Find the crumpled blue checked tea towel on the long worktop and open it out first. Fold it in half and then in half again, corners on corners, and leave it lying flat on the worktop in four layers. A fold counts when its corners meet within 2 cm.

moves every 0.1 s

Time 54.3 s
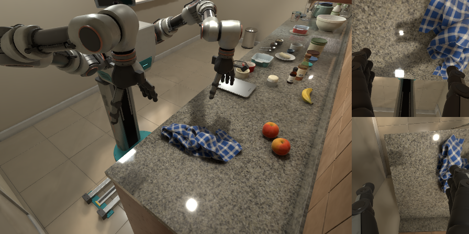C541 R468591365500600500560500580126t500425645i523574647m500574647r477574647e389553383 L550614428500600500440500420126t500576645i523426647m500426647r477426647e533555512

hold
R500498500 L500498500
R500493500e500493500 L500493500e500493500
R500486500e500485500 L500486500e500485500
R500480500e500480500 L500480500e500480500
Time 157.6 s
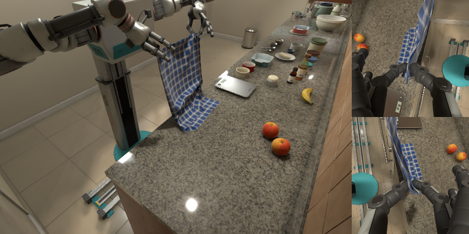C541 R483575434559577525565472429000t500492646i523578645m500509648r477577645e383552372 L526575491492577437414527543000t500507646i523423645m500490648r477422645e557550605

R496452504e505478504 L496452503
R496453504e504477504 L496453503
R496457503 L496458503
R497464502 L496464502e497482495
R498475501 L498474501
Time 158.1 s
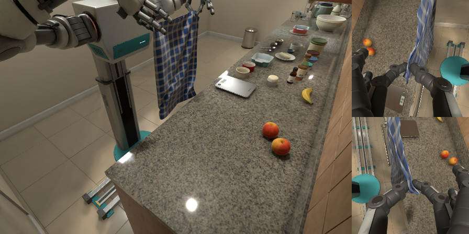C541 R481552436559577525565472430000t500492646i523578645m500509648r477577645e386541374 L523552493492577437414527543000t500507646i523423645m500490648r477422645e556540602

R499484501 L499484500
L499492500
R500498500
R500500500
hold
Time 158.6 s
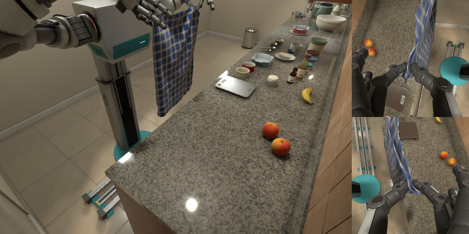C541 R480550436559577525565472429000t500492646i523578645m500509648r477577645e387539374 L523549493492577436414527543000t500507646i523423645m500490648r477422645e555538601

hold
hold
hold
hold
hold
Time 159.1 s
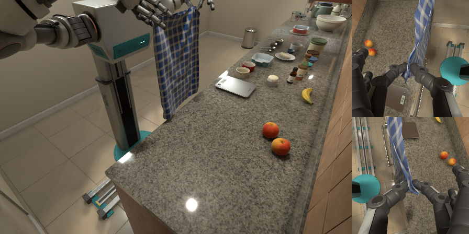C541 R480550436559577525565472429000t500492646i523578645m500509648r477577645e387539374 L523550493492577436414527543000t500507646i523423645m500490648r477422645e555538601

hold
hold
hold
hold
hold
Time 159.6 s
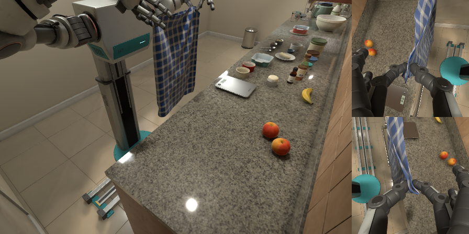C541 R480550436559577525565472429000t500492646i523578645m500509648r477577645e387539374 L523550493492577436414527543000t500507646i523423645m500490648r477422645e555538601

hold
hold
hold
hold
hold
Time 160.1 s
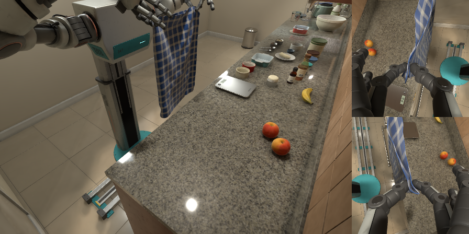C541 R480550436559577525565472429000t500492646i523578645m500509648r477577645e387539374 L523550493492577436414527543000t500507646i523423645m500490648r477422645e555538601

hold
hold
hold
hold
hold
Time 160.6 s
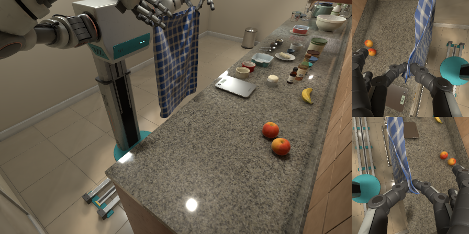C541 R480550436559577525565472429000t500492646i523578645m500509648r477577645e387539374 L523550493492577436414527543000t500507646i523423645m500490648r477422645e555538601

R500506500 L500506500
R500513500 L500513500
R500523500 L501523500
R501533499 L501533500
R501542499e491516497 L501542499
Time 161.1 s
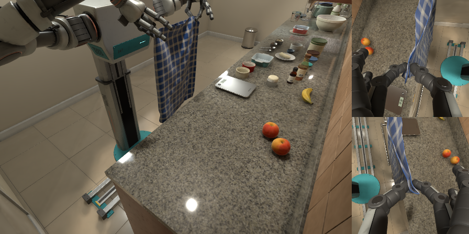C541 R481559436559576525565472429000t500492646i523578645m500509648r477577645e385544373 L523559493492577436414527543000t500507646i523423645m500490648r477422645e556543603

R503546497500501501500 L503546497
R509544492500502500500 L510544493500499500500e502516504
R518540487500502500500 L519540487500498500500e504514499
R528535479500503500500 L529535479500497500500e507512490
R536531473500504500500 L537531473500496500500e508508484
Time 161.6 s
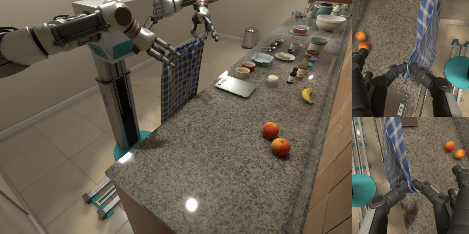C541 R488582431560577523563473427000t500492646i523578645m500509648r477577645e386553371 L531582487494577436413527541000t500507646i523423645m500490648r477422645e558552603

R540529470500505500500 L541529469500495500500
R541528469500505500500 L542528468500495500500
R542527469500505500500e524509499 L543527469500494500500
R542526469500506500500 L543526469499494499500
R542525469500506499500 L543525468499495499500
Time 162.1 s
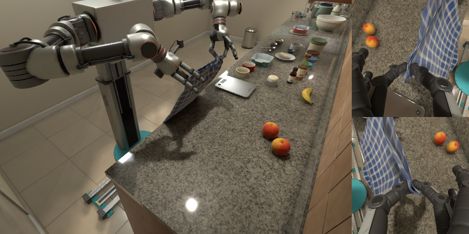C541 R513599412561577518556474421000t500492646i523578645m500509648r477577645e399559370 L556599468499577436409527533000t500507646i523423645m500490648r477422645e563557590

R542525469499505499500 L542524468500495499500
R541522469499505499500 L542522469500494499500e506507471
R541519469500506499500 L541519469499494499500
R540516470500506499500 L540515470499494500500
R540513471499506499500e531504507 L540513470499494500500
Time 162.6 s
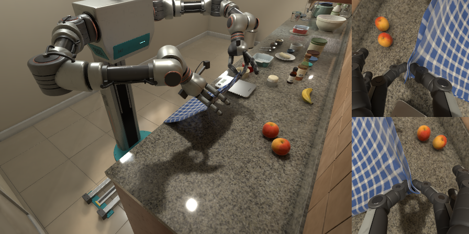C541 R535611395563577512549474417000t500492646i523578645m500509648r477577645e415567373 L578610452505577436406526524000t500507646i523423645m500490648r477422645e566563573

R540511471499506500500e533504510 L540512470499495499500
R540511471500506500500e535508512 L540512470499495499500
R540511471500506499500 L539511470500494499500
R539511471499505499500 L538511470500494499500
R535510473499505499500 L535510473499495499500
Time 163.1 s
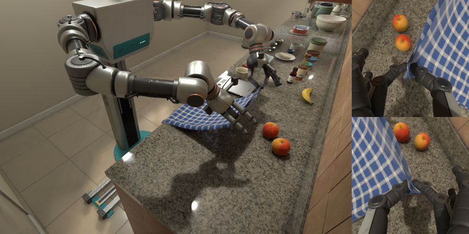C541 R555618379563577506541473413000t500492646i523578645m500509648r477577645e434571380 L599618436511577438405526516000t500507646i523423645m500490648r477422645e565569552

R530508478500505499500 L530508477499495499500
R522505485 L522504484
R514502491499502499500 L513502490499498500500
R506499495499502499500 L506499495
hold
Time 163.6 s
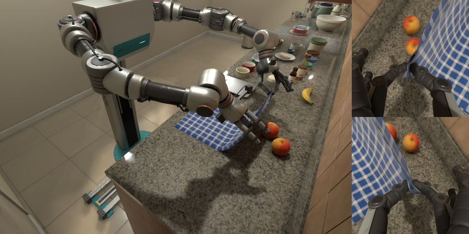C541 R564620373564577503537473411000t500492646i523578645m500509648r477577645e445575386 L608620429513577437404526512000t500507646i523423645m500490648r477422645e562573540

L500499500500499499500
R501499500
hold
hold
L500499500
hold
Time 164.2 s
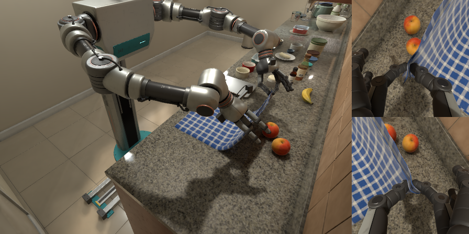C541 R564620373564577503537473411000t500492646i523578645m500509648r477577645e445574386 L608620429514577437404527511000t500507646i523423645m500490648r477422645e562573540

hold
hold
hold
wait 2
R496500503 L495500503
R491500507 L490500508
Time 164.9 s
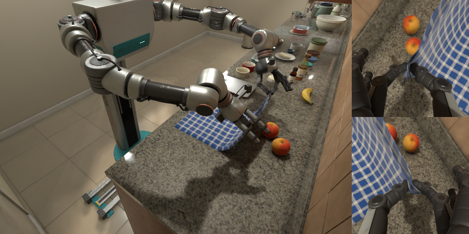C541 R563620374564577503537473411000t500492646i523578645m500509648r477577645e444574386 L606620430515577438404527511000t500507646i523423645m500490648r477422645e562573541

R483500513 L481500515
R475501518 L473501521500501500500
R468503523499498500500 L466503526500502499500e507491536
R465505527498496500500 L462506528500504498500e505490538
R463509528497494500500 L461509529500506497500e503491538
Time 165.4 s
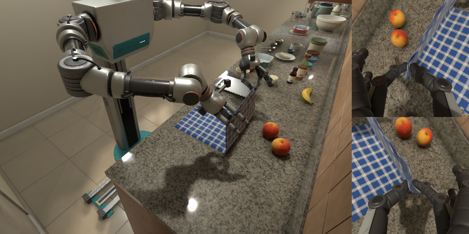C541 R548622386565576503540470413000t500492646i523578645m500509648r477577645e430571378 L590622443515576436406530514000t500507646i523423645m500490648r477422645e566568559

R463512528496492499500 L462513529501508496500e501496534
R463516527495491499500 L463515528501509495500
R464518526494491499500 L464518527501510494500
R466522525494490499500e477501494 L466522525501510494500
R470524523493490498500 L469525523500509493500
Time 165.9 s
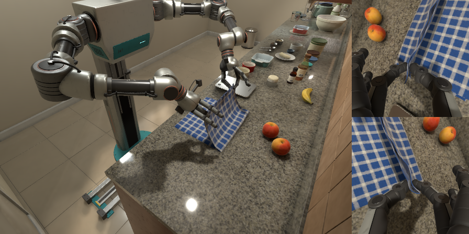C541 R529631400567574505552459425000t500492646i523578645m500509648r477577645e414571372 L571632457513575435414541530000t500507646i523423645m500490648r477422645e566568575

R473527520493491498500 L473526520500509492500
R475528518492492498500 L476527518500509492500
R478527516491492497500 L478528516500508492500
R480526515491492498500 L480526515500507491500
R483523513492494498500 L483523513501506491500
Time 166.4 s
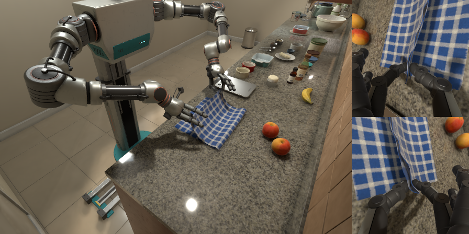C541 R516646409569572503560445441000t500492646i523578645m500509648r477577645e406576371 L558646467515572432427555541000t500507646i523423645m500490648r477422645e565574582

R487520510493496499500 L486519510501505492500
R491514507495497499500 L490514506501503494500
R495508504497498499500 L494509504501502497500
R497504502498499500500 Le500500499
L499501501
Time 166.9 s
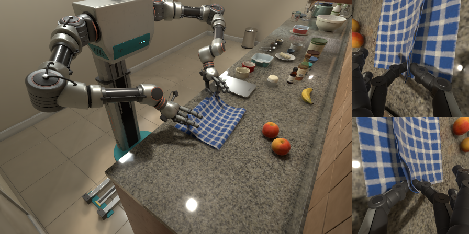C541 R513651412571571501561440448000t500492646i523578645m500509648r477577645e404581372 L555651469518571432433559545000t500507646i523423645m500490648r477422645e564577583

L500500500500500500500
L500500500
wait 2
R499501501 L498501501500500499500
R497502502499500500500 L497503502
R494505504 L495505504500501499500
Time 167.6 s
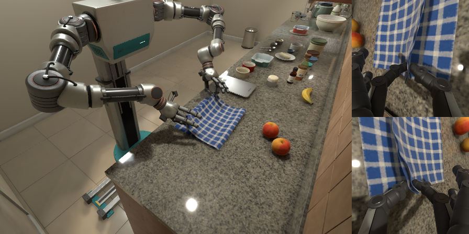C541 R512652413570571501561440448000t500492646i523578645m500509648r477577645e404581372 L554652470518571432434560545000t500507646i523423645m500490648r477422645e564578584

R491507506498499500500 L493506506500501498500
R489508508497499500500 L491507507501500497500
R489508509497499500500 L489508508501500497500
R489508509498499500500 L489508507501501498500
R490508508498499500500 L490509507501501498500
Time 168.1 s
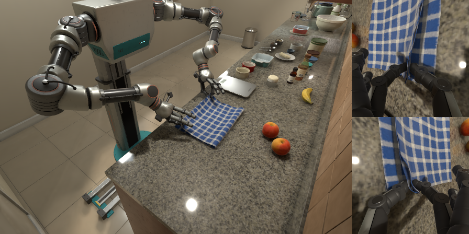C541 R506656417571571499562438452000t500492646i523578645m500509648r477577645e402585372 L549656474520571433437562546000t500507646i523423645m500490648r477422645e563582585

R492507507498500500500 L492507506500501498500
R493506505498500500500 L494506506
R495504503 L495504504501500499500
R497503502 L497502502
hold
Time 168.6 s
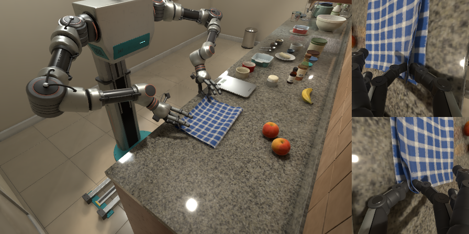C541 R503659419571571497562436453000t500492646i523578645m500509648r477577645e401587373 L546659476522571433439563547000t500507646i523423645m500490648r477422645e563584586

L500501500
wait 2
Rt500534477m500451460 Lt500466476m500550459
Rt500524484i500506497m500461472r500507497 Lt500476484i500493497m500540472r500494497
Rt500504495i500517491m500487491r500517490 Lt500497495i500483491m500514491r500484490
R500499500t500489499i500520488m500507498r500518489 Lt500512499i500480489m500493498r500482489
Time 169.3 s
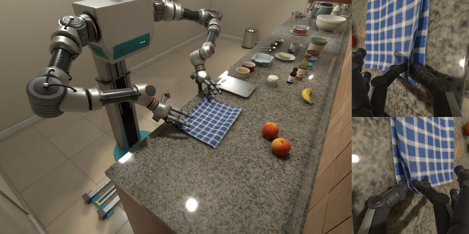C541 R503659419571571497562437453000t500492645i523583642m500509648r477583643e401587373 L546659476522571433439563547000t500508645i523416642m500491648r477417643e562584586

Rt500487500i500518488m500511499r500514490 Lt500514499i500484489m500489498
Rt500485501i500511491m500513500r500513490 Lt500515500i500490492m500487499r500489492
Rt500491500m500508500 Lt500509501i500496497m500492501r500492494
Rt500496500i500503497m500502500 Li500494495m500497501r500493495
L500500501i500494495
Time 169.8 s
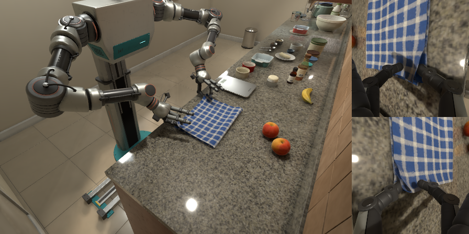C541 R504658419571571497562436454022t500480644i523602630m500520646r477602629e401587373 L546659476522571433439563547022t500519644i523401632m500480647r477398630e562584586

Rt500497501 Lm500501500
R499500501 L500500500t500504501
R499499501 L499499500i500499499
R500498500t500496501 L499498500
L500498500t500504501r500498498
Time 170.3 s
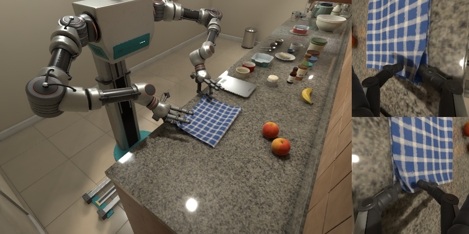C541 R503658419571571497562437454022t500479645i523602629m500519646r477603629e401587373 L546658476522571433439563547023t500521645i523398630m500480647r477399631e563584586

R500498500t500497501 L500498500t500503501
R499498500t500498501 L500498501t500502501
R498497500t500499501 L499497502t500500501e501495501
R496497499t500501500 L499497504t500498500
R493497499t500502499 L499497506
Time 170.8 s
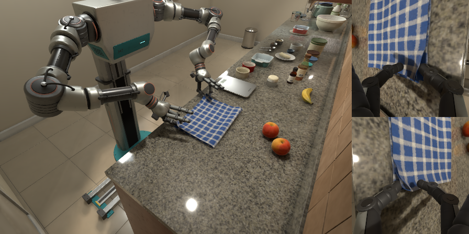C541 R502657419571571497562437454025t500477646i523602629m500519646r477603629e400586372 L546657477522571433439563547025t500523646i523398630m500480647r477399631e563582587

R490497499 L498497510
R488497499 L497497513
R486495499t500501500 L497495514
R485493499501500500500 L498493514500500501500
R485488497503500501500 L498488515500500503500
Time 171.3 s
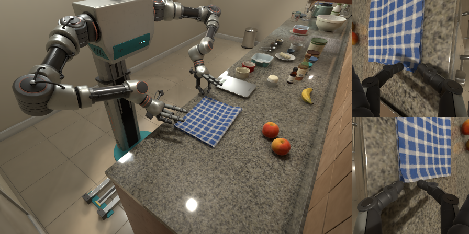C541 R495654419571571497562437453023t500479645i523602629m500519646r477603629e392584372 L544654484521571433438563547024t500522645i523398630m500480647r477399631e561580594

R485484497505500502500e482482497 L498484516500500505500
R484479497506500502500 L498479516500500507500
R484476497507500502500 L499476516500500508500
R485477497507500503500 L499477515500500507500
R488480497506500503500 L499481513501500506500
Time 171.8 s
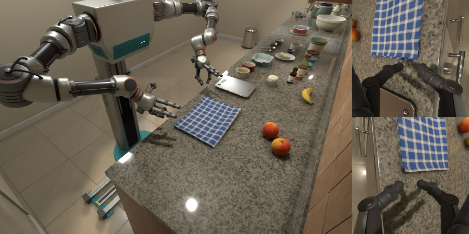C541 R487643417568573505564445446022t500479645i523602629m500519646r477603629e381575371 L543643493513573433431555547024t500522645i523398630m500480647r477399631e557572607

R492486498505499502500 L500486509501501505500
R495492498503499501500 L500491505500501503500
R498497499 L500496502500500502500
hold
R500500500
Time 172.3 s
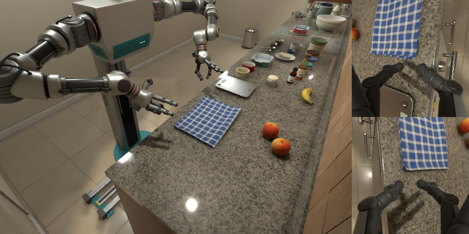C541 R484639417566574509565448444022t500479645i523602629m500519646r477603629e376572372 L543639496509574434428551548024t500522645i523398630m500480647r477399631e555570611

hold
L501501499500499500500t500496499i500499499m500503500r500498498
L506502493501496502500t500494499m500505500
L513503485501492504500m500505500e510497479
L523505473502486507500t500495500m500505500r500498498e516498468
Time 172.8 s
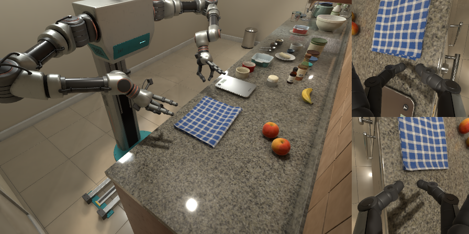C541 R484639417566574509565448445022t500479645i523602629m500519646r477603629e376572372 L547640491511576435422547542015t500517645i523399631m500485647r477399631e557569607

L531507463503481510500t500495500m500505500
L534508459503478511500m500505500
L535508458503477511500t500495500m500505500
L534509459503478510500t500495500m500505500
L532511461502479509500m500505500
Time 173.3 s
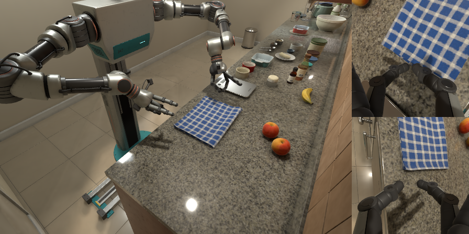C541 R484639417566574509565448444022t500479645i523602629m500519646r477603629e376572372 L564644471518582446405529512003t500512645i523399631m500491647r477400631e565573582

L530514461501480508500t500495500m500505500e504509452
L529516462501481508500t500495500e502508453
L528516464501482507500t500492497i500499499m500512494r500499499
L525515468500484506500t500481490i500502502m500529482r500501501
L517515478500490503500t500486492i500509507m500523487r500508506
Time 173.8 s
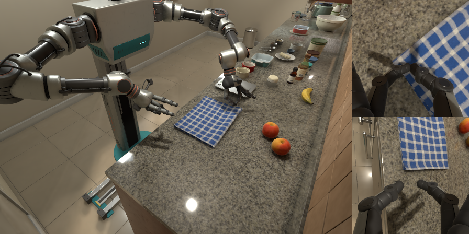C541 R484639417566574509565448444022t500479645i523602629m500519646r477603629e376573372 L580653450522587455403513478000t500507644i523400632m500495646r477401633e565578557

L510516489500495501500t500493496i500509507m500512494r500509507
L507513495t500499499i500508506m500504498
L505511497t500499499i500505503r500505503
L505507498t500499499i500501501m500504498r500500499
L505503498t500493496i500499499m500512494r500497498
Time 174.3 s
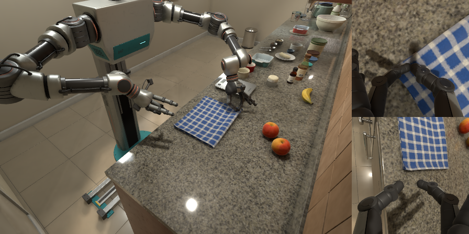C541 R484639417566574509565448444022t500479645i523602629m500519646r477603629e376573372 L583659447523587456404513475000t500509644i523409639m500495646r477410639e564582552

L505499497t500481489i500499499m500529481r500500499
L505496498t500470481i500499499m500542466r500504503
L503491499t500470480i500499499m500543464r500505503
L501488500i500498499r500507504
L501489500r500505503
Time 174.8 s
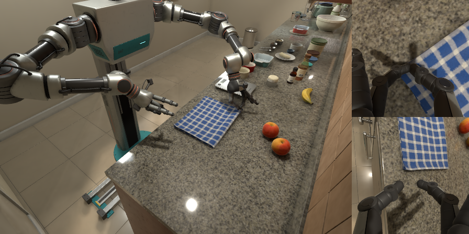C541 R484639417566574509565448444022t500479645i523602629m500519646r477603629e376573372 L585655447523586455404513475000t500506643i523412641m500496645r477414641e564581552

L501492500t500471481i500498499r500506503
L500496500i500499499r500505503
Lr500504502
Lr500503501
Li500503501
L500500501t500475483i500505503m500540468r500502501
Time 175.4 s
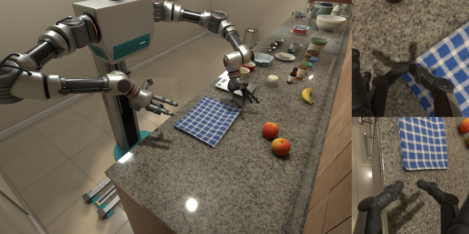C541 R484639417566574509565448444022t500479645i523602629m500519646r477603629e376573372 L585653447523586456404513475000t500506643i523411640m500495646r477420644e564580552

L498498504500501500500t500484489i500499500m500529479r500495498
L495494508500503499500t500502498i500490493m500504495r500484491
L491489515499507497500t500516501i500488492m500485501r500481488
L487485521498510495500t500517501m500482502r500484489
L483481526498513494500t500515502i500491492r500490492
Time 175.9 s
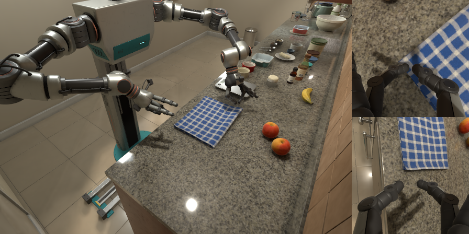C541 R484639417566574509565448444022t500479645i523602629m500519646r477603629e376573372 L581649453523585452403517484011t500515643i523404635m500487646r477404635e566577561

L480480530498515494500t500508501i500494494m500492501r500494494
L476482533498516494500t500503501
L473485534498517493500t500500501r500496496e496490542
L470489536499518492500m500501500r500496496e494491543
L467493538499518492500i500500501r500496496e492492545
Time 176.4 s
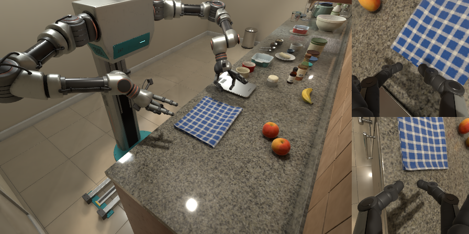C541 R484639417566574509565448444022t500479645i523602629m500519646r477603629e376572372 L568640471519580443406531513026t500523645i523398629m500479647r477401632e565572584

L465495538498518492500t500499500i500500501
L466493537498518492500m500501500
L469495534498516493500t500499500
L474496529498514494500m500501500r500496496
L481498521499510496500t500499500
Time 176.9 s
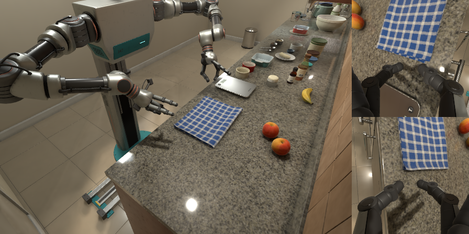C541 R484639417566574509565448444022t500479645i523602629m500519646r477603629e376572372 L552637488512575435418544536024t500522645i523398630m500480647r477402633e557570606

L489499512500506498500t500499500i500500499
L495500505500503499500
Li500499499r500496496
hold
Li500498498
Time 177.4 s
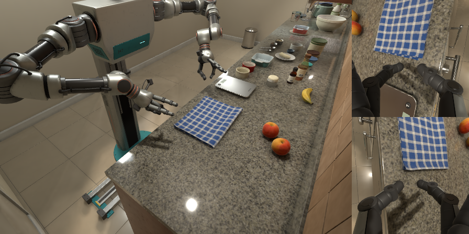C541 R484639417566574509565448444022t500479645i523602629m500519646r477603629e376572372 L547636493510574434423548542023t500521645i523400632m500481647r477402633e555570610

L500501499500500501500t500498500i500497497m500503500
L500504494501495503500t500495500i500498498m500505500
L500508488503489506500
L500514481504483509500t500495500m500505500
L499518476504478512500t500495500m500505500e516508458
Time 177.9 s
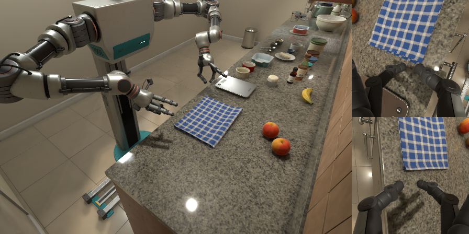C541 R484639417566574509565448444022t500479645i523602629m500519646r477603629e376572372 L547641487513578439411537528013t500516645i523401632m500486647r477402633e559572602

L499519474504475513500t500495500m500505500
L499518474504475512500t500495500m500505500
L499519477504480510500t500495500m500505500
L499518481502485507500t500495500m500505500
L499517486501491503500t500495500m500505500
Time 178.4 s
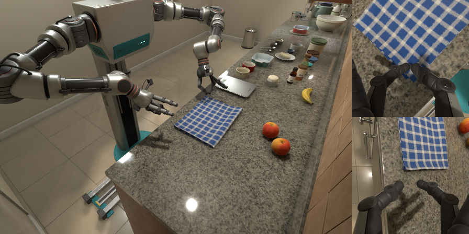C541 R484639417566574509565449444022t500479645i523602629m500519646r477603629e376572372 L547652475519585450402518494000t500510645i523401632m500493647r477402633e564579580

L499517489t500497500m500502500
L499515492500500500500t500492497i500498498m500513494r500497497
L499514494t500481490i500501500m500530482r500499499
L500511496t500477487i500505504m500534477r500504503
L501509499t500484491i500510507m500525485r500509506
